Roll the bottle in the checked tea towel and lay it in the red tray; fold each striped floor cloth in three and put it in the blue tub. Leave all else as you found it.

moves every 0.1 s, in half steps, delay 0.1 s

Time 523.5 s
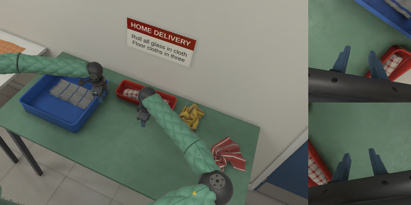C551 R514776436500600500457501410039e569705322 L453779476512599499511500599040e322709458

R583496461499502498500 L591502475500490496500
R584494463 L592502477500490496500
R584494463500502500500 L595502480500490496500e601514499
R585496460 L602506479500490496500e606516495
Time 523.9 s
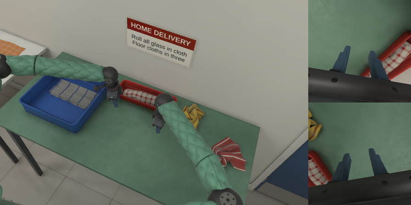C551 R533775428501600500457501410039e574706308 L474781471514599500504500600040e340710459

R583496461 L603508479502490495500e610520491
R586496462 L605512478502490495500e613524486
R586496462499502498500 L608512479502490495500e617522480
R586496462 L609512481500490496500e621524474
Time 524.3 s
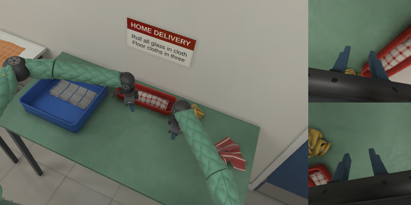C551 R552775420500600500456500410039e578707295 L497783466517599501496499600040e361712457

R582494461e506506472 L607512482500488496500e617528469
R580494464500502500500e505504474 L607516482502488495500e617532465
R575494466e503504481 L599518485502490493500e610532463
R572498465 L593522485502490495500
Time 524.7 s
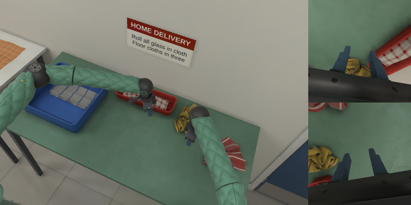C551 R571775412500600500455500411039e580707285 L521787462519598503488499599040e384715451

R567494469 L590518488502490495500
R562496471 L586520490502490495500
R553496475499502498500 L575524494502488493500e594536448
R545496478 L564522494502488495500
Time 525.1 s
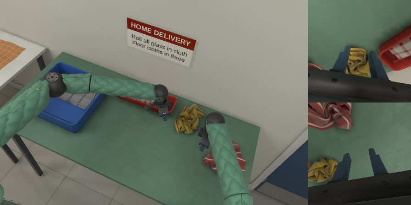C551 R586775405500600500455500411039e581709277 L541792460522597505480499598040e403720443

R533494480 L551520499502490495500
R528496483 L543526500500492496500
R521494487 L532528505
R515496490500502500500 L527530502501498497500
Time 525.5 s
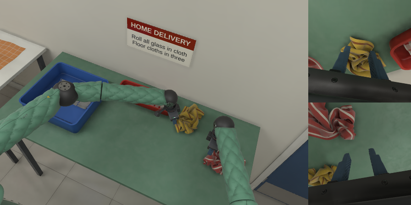C551 R595775401500600500454500411039e581709274 L554798459524597507473500596040e415725435

R513496490 L525534503
R512496491 L520534503
R506496493 L514534503
R502496495 L508532503
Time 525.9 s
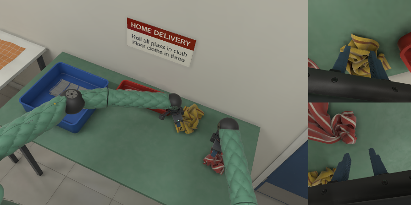C551 R599775399500600500453500412039e581710272 L561806460525597507472500596040e423731429

L503520503
R499494498 L498510501
L496502500
hold
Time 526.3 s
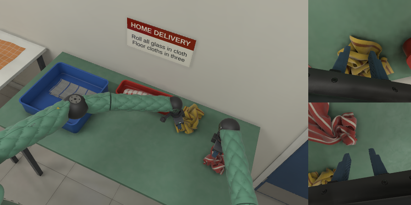C551 R600775398500600500453500412039e581710272 L562811461525597507472500596040e425735426

hold
hold
hold
R494496500
R493496503
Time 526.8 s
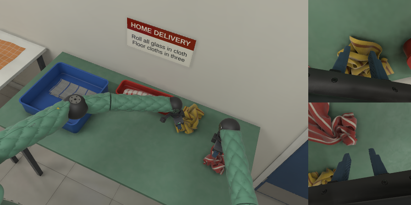C551 R600775398500600500453500412039e581710272 L562812461525597507472500596040e426735426

hold
R496496500
hold
hold
Re499518520 L497502499e534526472
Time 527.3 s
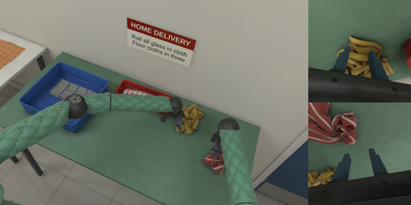C551 R599775399500600500453500412039e581710272 L562812461525597507472500596040e425735426

L499510498500500500503
L501518497
L504518499
L499522498
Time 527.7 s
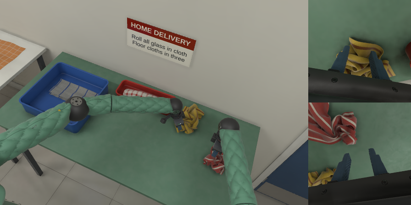C551 R599775399500600500453500412039e581711272 L563815461525597507472500596043e427737425

L497518499
L497514499
L497512499
L497510497
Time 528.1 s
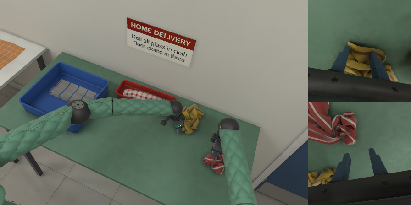C551 R599775399500600500453500412039e581711272 L564820461525597507472500596043e428741423

L497508497
L497504497
L495500498
hold
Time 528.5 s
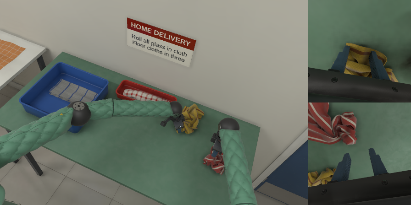C551 R599775399500600500453500412039e581711272 L564822461525597507472500596043e429742422

hold
L496500500500500500494
hold
L494500502500500500493
L494500502500500500493
L494500502500500500493
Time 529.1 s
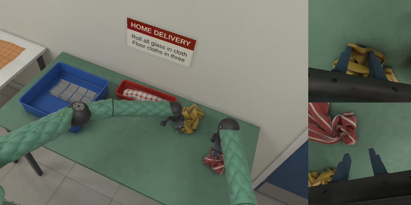C551 R599775399500600500453500412039e581711272 L564822461525597507472500596036e429742422

L494500502502500499493
L494500502502500499493
L494500502500500500493
L494500500500500500494
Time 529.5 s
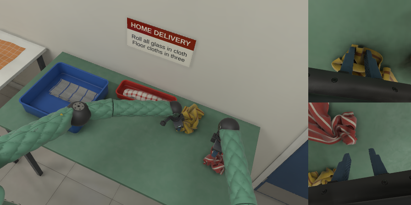C551 R599775399500600500453500412039e581711272 L564822462525596508473500596022e429742422

L494500500500500500493
hold
L494500502500498500496
hold
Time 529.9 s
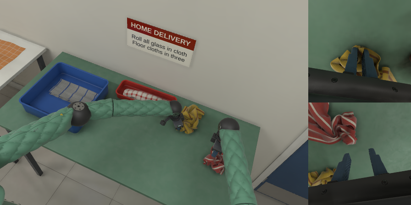C551 R599775399500600500453500412039e581711272 L563822462525597507473500596011e429742422

hold
L496500500500500500497
hold
L495500498
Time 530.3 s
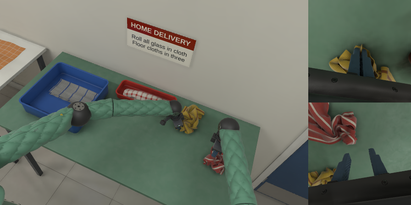C551 R599775399500600500453500412039e581711273 L563822463525597507472500596003e429742422

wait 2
L495496498500500500504
L495490498
L492480497
L491470493
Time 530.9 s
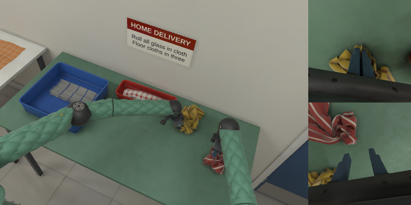C551 R599775399500600500453500412039e581711272 L563821463525597507472500596003e429742422

L486464491
L480464487
L477472485501502502500e501492497
L474482482e506494500
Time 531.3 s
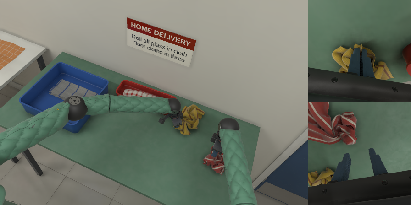C551 R599775399500600500453500412039e581711272 L560815461525597507472500596003e424739427

L465486477498504505500
L453488469497504508500
L443488464497504508500
L435490461498504507500
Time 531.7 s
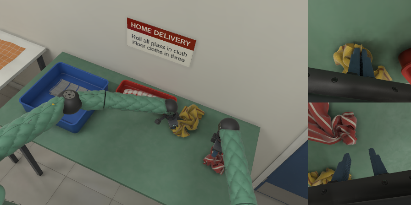C551 R599775399500600500453500412039e581711272 L553813456521598506474499597003e418735433

L431492461497504508500e466496522
L430492459497504508500
L433494460497504508500
L435496461497506508500
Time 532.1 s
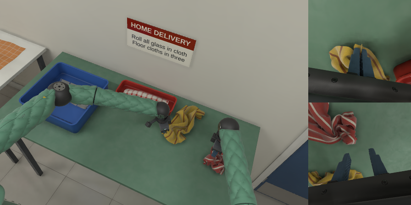C551 R599775399500600500453500412039e581711272 L538812447516599504477499597003e405731441

L438496462498506507500
L439496464498504507500e477498511
L439498464498504507500e480498510
L439498464498504507500e476500510
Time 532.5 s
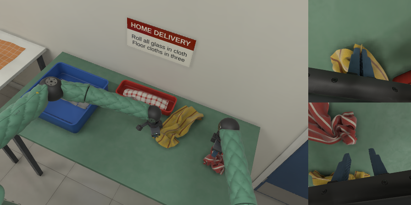C551 R599775399500600500453500412039e581711272 L526811440511599503481499598003e396729446

L436500463498504507500e474506510
L437496465498504507500e474500510
L436498463498504507500
L439494464498502507500
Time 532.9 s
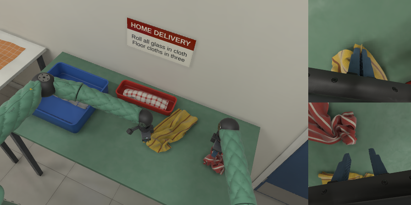C551 R599775399500600500453500412039e581711272 L512812432507600502484499599003e387727450

L436498463498502507500
L437498465498504505500
L442498467498504505500e477500507
L450496470498504505500e484500504
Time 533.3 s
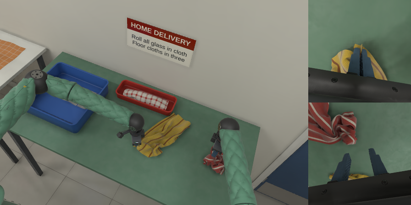C551 R599775399500600500453500412039e581711272 L499812425503600501486499599003e379726453

L463496478e496500501
L477498485499502503500e500504500
L489498494e506514498
Le507510497
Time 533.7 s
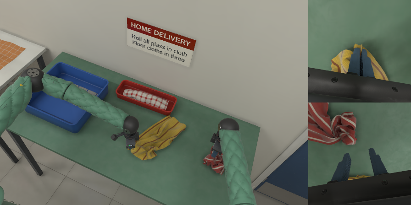C551 R599775399500600500453500412039e581712272 L493812421500600500488500599003e374724454

hold
hold
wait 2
L496498500
hold
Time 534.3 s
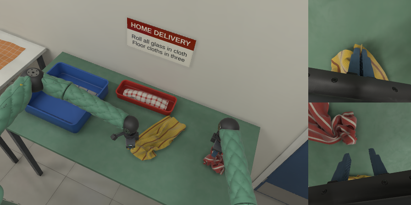C551 R599775399500600500453500412039e581711272 L493812421500600500488500599003e374724454

hold
hold
R487498501500496500500
R474500504501494502497
R452502508501490502500
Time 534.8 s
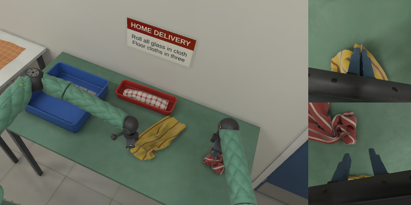C551 R598775399500600500454500411039e581711272 L493812421500600500488500599003e374725454

R430508514501484504500
R415514518502480506497
R407518520500476506500e498512537
R406520518500476506497e498512537
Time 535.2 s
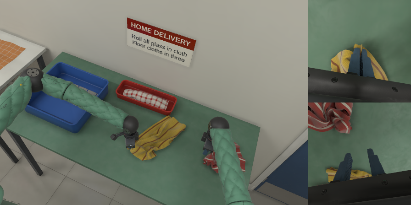C551 R586778402498600501464500407033e581713274 L492812421500600500488500599003e374725454

R410522516503476507500e497512536
R413526515503476507497e498514537 Le514504497
R417528513501476508500e496516540
R420526514501476508497
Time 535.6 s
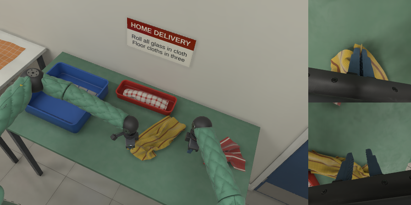C551 R567784406493600501481500402027e581714279 L492812421500600500488500599003e374725454

R422532514500476506500
R422534514501476504497
R421540512500476504500
R422546509500476504497e492520550
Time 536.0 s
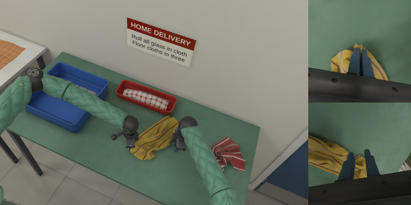C551 R550791409488599500499500400021e580717286 L493812421500600500488500599003e374724454

R426548510500476504500
R433548509500474504497
R442548506500476504500
R456550502501480504497
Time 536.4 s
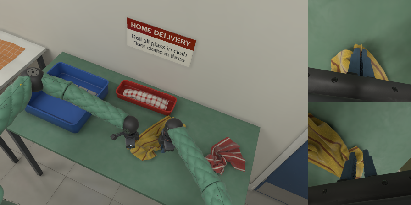C551 R535802412485599497518499402015e579721294 L492812421500600500488500599003e374724454

R468546502501484502500
R478544500500492500497
R484544502500498500500e492522524
R489538500500500500497e492518524
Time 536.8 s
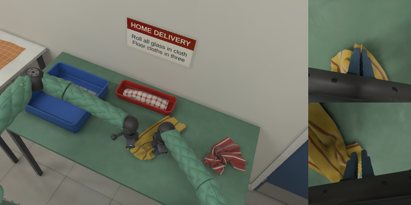C551 R528813412484599495529500404009e577727299 L493812421500600500488500599003e374724454

R496528500
R497522499500500500497
R497516499
R497512499
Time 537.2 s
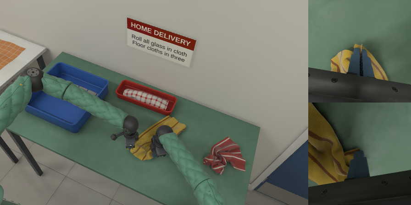C551 R527820413484599495529500404000e577729301 L492812421500600500488500599003e374724454

R497506499
R497504499
hold
hold
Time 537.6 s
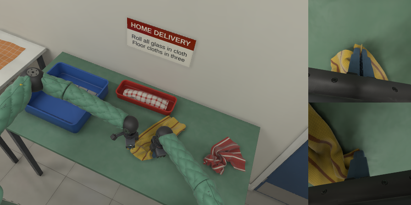C551 R527822413484599495529500404000e577730301 L492812421500600500488500599003e374724454

L492498501
L485496500500502500500
L474494499500506500500
L466492501500508500500
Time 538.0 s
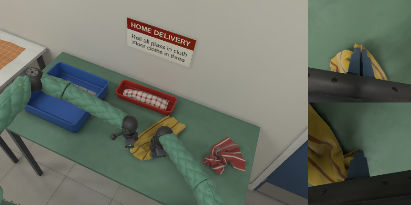C551 R527822413484599495530500404000e577730301 L491812421500600500488500599003e373724455

L458492502500508500500
L454492499500510500500
L455494501500512500500
L459496499500512500500
